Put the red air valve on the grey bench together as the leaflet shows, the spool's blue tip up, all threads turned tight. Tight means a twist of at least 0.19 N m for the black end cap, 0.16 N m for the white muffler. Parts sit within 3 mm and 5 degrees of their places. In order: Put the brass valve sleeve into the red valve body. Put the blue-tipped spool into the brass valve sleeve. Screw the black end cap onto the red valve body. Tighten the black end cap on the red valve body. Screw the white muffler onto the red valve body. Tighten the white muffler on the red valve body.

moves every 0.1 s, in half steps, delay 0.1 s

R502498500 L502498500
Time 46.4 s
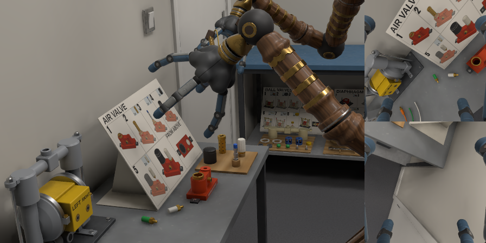C519 R524613731453582467427486567195t500390679i609500679m500609679r391500679e640614775 L492601579435567536548499588195t500610679i610500679m500390679r390500679e607625523

R502500496502500498500t500506500i494500500m500494500r506500500 L501490492
R501504488502502496500t500512500i489500500m500489500r511500500 L502480480498496500500
R501510478505504491500t500511500i489500500m500489500r511500500 L502462462492492503500
R501514470510506485500t500509500i489500500m500489500r511500500 L500442446488488503500
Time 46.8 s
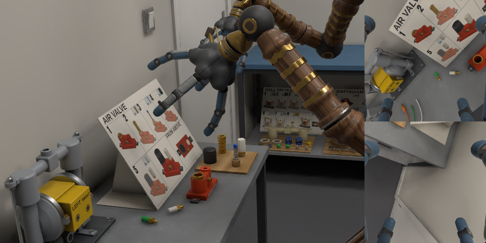C519 R524614730455583468428487568182t500399679i601500679m500601679r399500679e639613776 L492598576434567534546500589195t500610679i610500679m500390679r390500679e606624521

R500516462514508478500t500506500i489500500m500489500r511500500e431460534 L498430434484482504500e465444440
R497518460515510474500t500505500i489500500m500489500r511500500e419436548 L498424428481478506500e460434436
R498518464515510472500t500505500i489500500m500489500r511500500e411424549 L497420426477476507500e459430440
R500516466515510472500t500507500i489500500m500489500r511500500e404422539 L497420426475472507500e456426447
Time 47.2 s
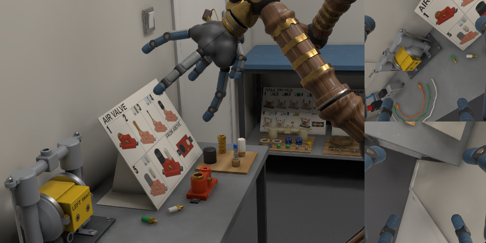C519 R523618722469593480431492572161t500408679i588500679m500588679r412500679e626605782 L491583561428568515533514593195t500610679i610500679m500390679r390500679e599613509

R500516466515510472500t500508500i489500500m500489500r511500500e401422528 L499420426477472507500e458426451
R498516464515510472500t500508500i489500500m500489500r511500500e397424516 L499420426477474507500e462424454
R498516462513508474500t500508500i489500500m500489500r511500500e402430503 L498424428479478507500e467426460
R500516464514508478500t500509500i489500500m500489500r511500500e411436496 L498428432482480504500e476434463
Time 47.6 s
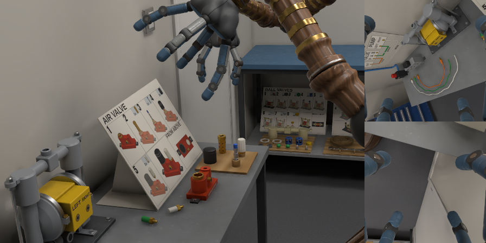C519 R523623715488599493436498577138t500417679i575500679m500575679r425500679e604588789 L490565543425565489513532594195t500610679i610500679m500390679r390500679e590596498

R501514470510506483500t500509500i488500500m500488500r512500500e429448492 L499440444486484504500e488436463
R501510478505504489500t500509500i488500500m500488500r512500500e453462493 L502456462492490503500e504438461
R503504488502502496500t500509500i488500500m500488500r512500500e475480497 L502476480496496502500e509456471
R502500498t500511500i487500500m500487500r513500500 L503490494
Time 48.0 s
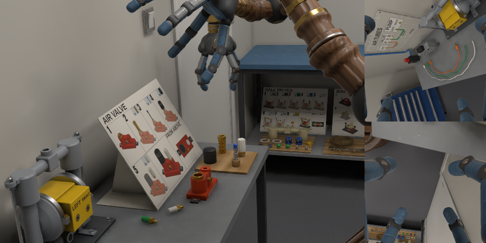C519 R523626709500600501439499579113t500428679i561500679m500561679r439500679e589577788 L489554532425562476503540592195t500610679i610500679m500390679r390500679e588582489

R502500502t500512500i487500500m500487500r513500500
Rt500512500i487500500m500487500r513500500 L502498502
Rt500513500i487500500m500487500r513500500
Rt500513499i487500499m500487499r513500499
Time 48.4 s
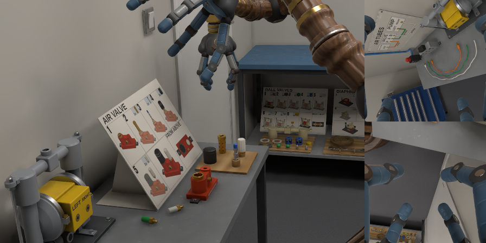C519 R523626709500600500439500579084t500443679i546500679m500546679r454500679e588576788 L489553531425561476503540592195t500610679i610500679m500390679r390500679e589580487

Rt500513499i487500499m500487499r513500499
R504498502t500513500i494500500m500494500r506500500 L506496501
Rt500512500i495500500m500495500r505500500
Rt500511500i497500500m500497500r503500500
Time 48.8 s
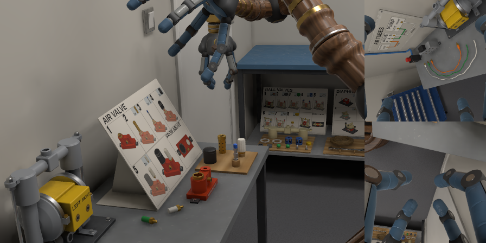C519 R523626709500600500439500579055t500459679i534500679m500534679r466500679e588576788 L490553531425561476503540592195t500610679i610500679m500390679r390500679e589580487

R502498500t500503499i492500498m500492498r508500498
Rt500509495i481500492m500481492r519500492
R502500498t500501500i499500500m500499500r501500500
R502506486t500507498i494500497m500494497r506500497e484480500
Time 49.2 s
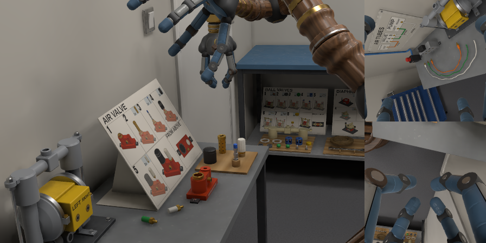C519 R523626709500600500439500579033t500469676i522500675m500522675r478500675e588576788 L489553531425561476503540592195t500610679i610500679m500390679r390500679e589580487

R502514468t500496503i510500504m500510504r490500504e468456500
R500524446t500498501i504500502m500504502r496500502e448448490
R499532426t500498502i507500503m500507503r493500503e440478469
R500538413t500501501e440516449
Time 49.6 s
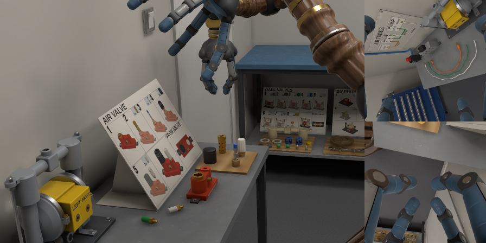C519 R523630699500600501439499579040t500468678i528500678m500528678r472500678e581568787 L490553532425561476503540592195t500610679i610500679m500390679r390500679e589579487

R500540409498500500500e442532438
R500540413e449532440
R501538421e457530443
R501538439e470528453
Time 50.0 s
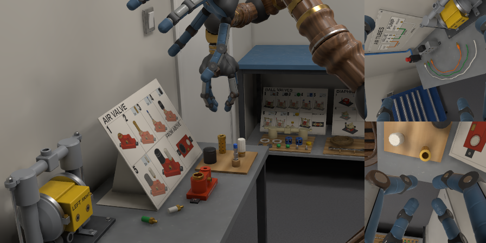C519 R523639680500600501439500579041t500469679i530500679m500530679r470500679e569573775 L489553531425562476503540592195t500610679i610500679m500390679r390500679e589579487

R501540458e482524466
R501538478
R503530492
R504516500
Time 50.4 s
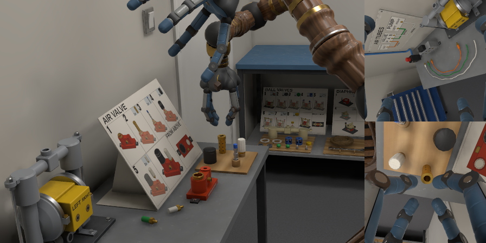C519 R523648671500600500439500579041t500469679i530500679m500530679r470500679e564578767 L489553531425562476503540592195t500610679i610500679m500390679r390500679e589579487

R502504502
hold
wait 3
R500498504
hold
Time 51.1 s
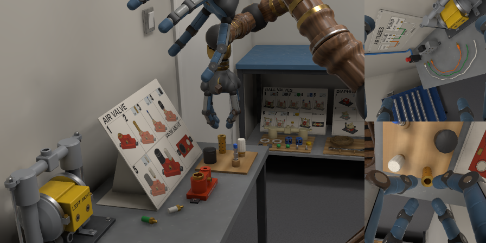C519 R523650671500600500439500579041t500469679i530500679m500530679r470500679e565580767 L489553531425562476503540592195t500610679i610500679m500390679r390500679e589579487

hold
R502500502
R498510498
R496522496
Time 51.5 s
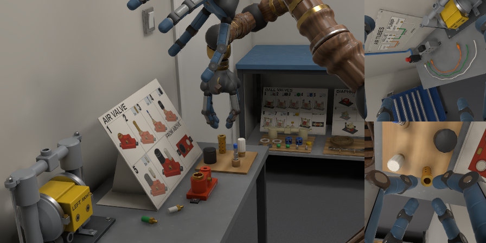C519 R522650671500600500439500579041t500469679i530500679m500530679r470500679e565580767 L490553531425562476503540592195t500610679i610500679m500390679r390500679e589579487

R498532498
R500540500
R502538500
R502528502e502506496
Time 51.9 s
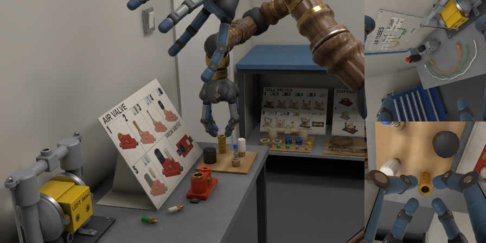C519 R521658671500600500439500579041t500469679i530500679m500530679r470500679e566583765 L489553531425562476503540592195t500610679i610500679m500390679r390500679e589579487

R502514502
hold
hold
hold
R502502504t500505500i496500500m500496500r504500500
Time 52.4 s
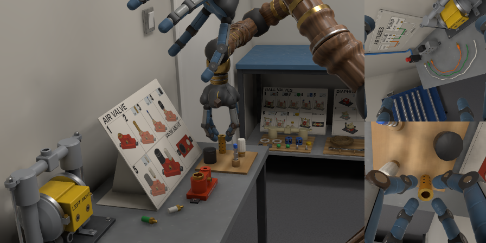C519 R521661670500600500439500579041t500469679i530500679m500530679r470500679e566584765 L490553531425561476503540592195t500610679i610500679m500390679r390500679e589579487

R501506506
Rt500506500i495500500m500495500r505500500
R502500504t500505500i495500500m500495500r505500500
Rt500505500i495500500m500495500r505500500
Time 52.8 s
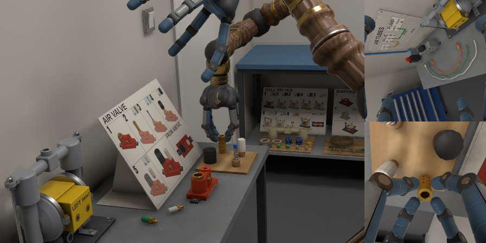C519 R521662671500600500439500579033t500474679i527500679m500527679r473500679e566584765 L489553531425562476503540592195t500610679i610500679m500390679r390500679e589579487

Rt500505500i495500500m500495500r505500500
Rt500506500i495500500m500495500r505500500
Rt500502499i499500499m500499499r501500499
Rt500506497i492500496m500492496r507500496
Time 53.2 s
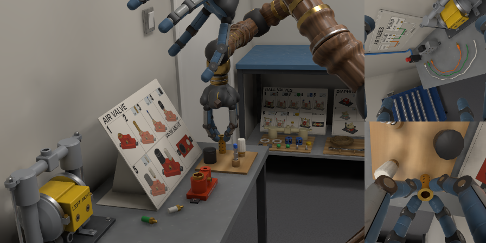C519 R521661671500600500439500579024t500479680i522500680m500523680r478500680e567584765 L490553531425561476503540592195t500610679i610500679m500390679r390500679e589579487

Rt500510494i486500492m500485492r514500492
Rt500513492i482500490m500481489r518500490
Rm500482490
Rt500512493
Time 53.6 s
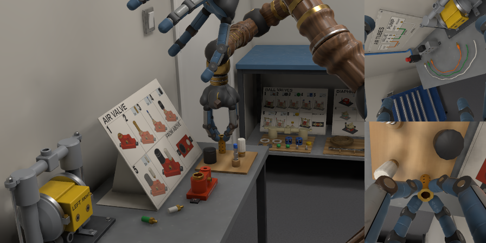C519 R521662671500600500439500579022t500480679i521500678m500522679r479500678e567584765 L489553531425562476503540592195t500610679i610500679m500390679r390500679e589579487

R502496500r516500491
R502482500
R502466498
R497448492
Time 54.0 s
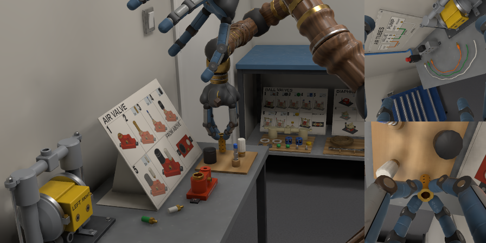C519 R521659671500600500439500579022t500480678i521500678m500521679r479500678e566584765 L489553531425562476503540592195t500610679i610500679m500390679r390500679e589579487

R496438482e470472487
R493440471 L502498502
R489450457
R484462448500500498500
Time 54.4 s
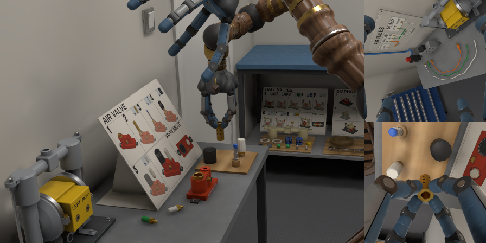C519 R520647666500600500439500579022t500480678i521500678m500521679r479500678e561579763 L489553531425561476503540592195t500610679i610500679m500390679r390500679e589580487

R483472438e453488443
R479482426e452490433
R476490416e453492421
R475496406e454494413
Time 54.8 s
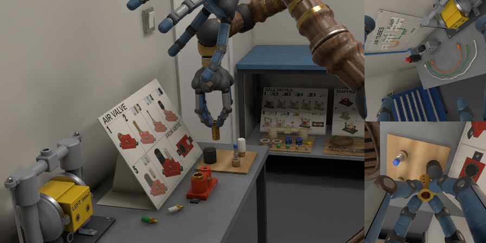C519 R515642650501600500439501579022t500480678i521500678m500521679r479500678e551577750 L489553531425562476503540592195t500610679i610500679m500390679r390500679e589579487

R472498401e455494405
R472498399e460494402
R470496399e466490399
R472498399e470486399
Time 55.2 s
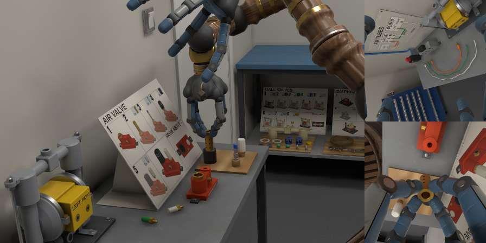C519 R508642628502600500439501579022t500480678i521500678m500521679r479500678e541575729 L489553531425562476503540592195t500610679i610500679m500390679r390500679e589579487

R472498401e476486398
R473500406e482488401
R474502416t500511494m501482490r516501492e490490411
R483506440e494494432
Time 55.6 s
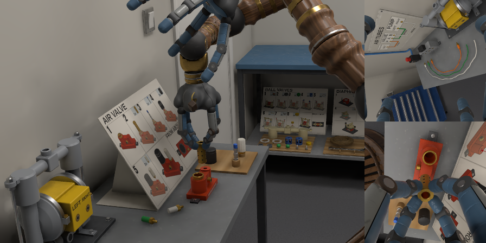C519 R502642606502600501439501579022t500480678i521500678m500521679r479500678e536572707 L489553531425562476503540592195t500610679i610500679m500390679r390500679e589579487

R490506465
R494504487
hold
hold
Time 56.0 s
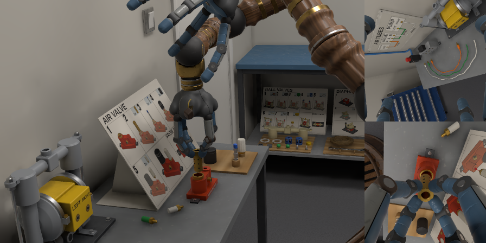C519 R500644598501600500439501579022t500480678i521500678m500521679r479500678e535571696 L489553531425562476503540592195t500610679i610500679m500390679r390500679e589579487

hold
hold
R500500500
R500502500
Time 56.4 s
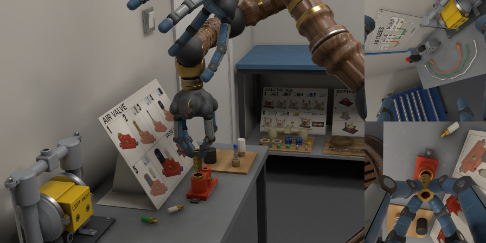C519 R499644598501600500439501579022t500480678i521500678m500521679r479500678e535571697 L489553531425562476503540592195t500610679i610500679m500390679r390500679e589579487

R500504502
R500508504
R502508502
R502508502
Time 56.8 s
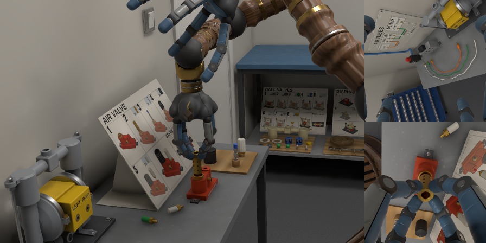C519 R499646598501600500439501579022t500480678i521500678m500521679r479500678e536572696 L489553531425562476503540592195t500610679i610500679m500390679r390500679e589579487

R502508502
R502508502
R502508502
R502508502
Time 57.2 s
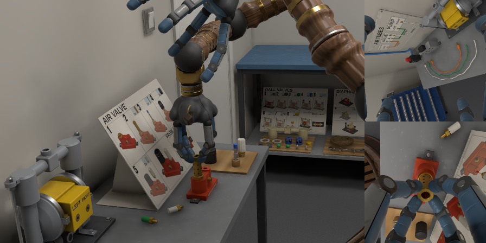C519 R499648598501600500439501579022t500480678i521500678m500521679r479500678e536573696 L489553531425562476503540592195t500610679i610500679m500390679r390500679e589579487

R502506502
R502506502
R502508502
R502508502
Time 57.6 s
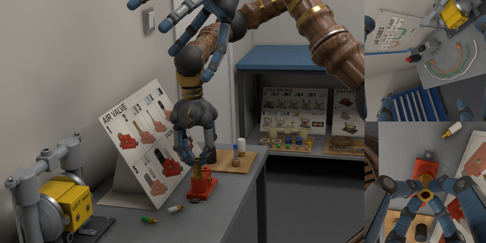C519 R499651598501600500439501579022t500480678i521500678m500521679r479500678e537574696 L489553531425562476503540592195t500610679i610500679m500390679r390500679e589579487

R502508502
R502508502
R502508502
R502508502
